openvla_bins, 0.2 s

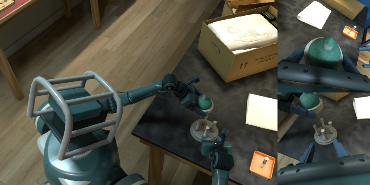R 310 200 1191, 5 -22 98, 100 5 -4, 55. L 299 60 1283, 78 49 39, -11 72 -68, 98. Base. Camera 1141, 0 -67 -75

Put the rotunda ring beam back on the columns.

126 139 103 123 128 128 210 141 151 120 126 126 130 203 128 128 128
